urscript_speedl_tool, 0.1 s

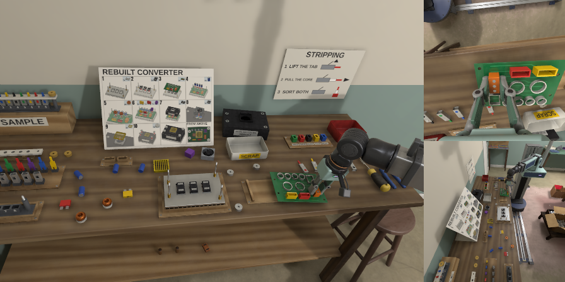R 420 707 622, -10 99 9, -99 -9 -10, 19. Base. Camera 753, 6 64 76, 100 -9 0

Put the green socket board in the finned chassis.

speedl(in_tool([-0.021, 0.167, -0.144, 0.04, 0.06, -0.07]), a=5)
rq_move(255)
set_base([0.000, 0.000, 0.00])
